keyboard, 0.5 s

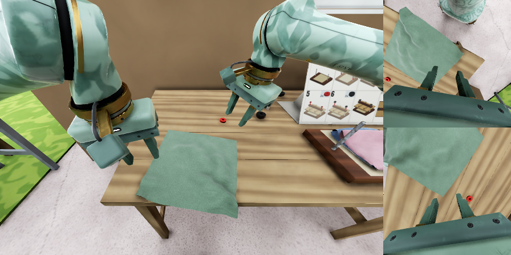R 132 225 308, -12 98 14, -56 -19 81, 44. L -106 224 166, 8 99 10, -97 10 -22, 45. Base. Head -3 41. Camera 357, 0 66 75, 100 0 0

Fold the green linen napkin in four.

R> a60 f15 w21 k2 q17 l4 L> d56 f16 s15 k2 e10 j2
